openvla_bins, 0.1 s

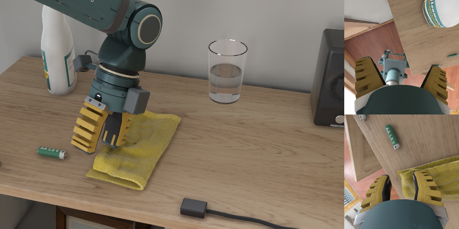R -116 43 740, -30 92 25, 49 -8 87, 46. L -399 -216 858, -1 84 55, 74 37 -56, 87. Camera 1292, 1 -84 -55

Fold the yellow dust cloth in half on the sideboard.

129 123 128 128 138 131 131 128 128 128 128 128 128 254
